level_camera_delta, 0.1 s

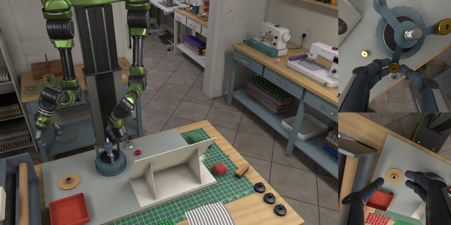R -596 886 1096, 0 100 1, 60 -1 80, 45, tips 0 -32 145, 12 30 146, -12 30 146. L -287 968 1211, 0 100 -1, -92 0 40, 18, tips 0 19 146, 12 -17 147, -12 -17 147. Base. Camera 1971, 0 55 83, 100 0 0

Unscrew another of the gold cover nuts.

R500500500500500500501t500500500i500500500m500500500 L500500500501469499484t500494497i500507497m500506497 B500500500
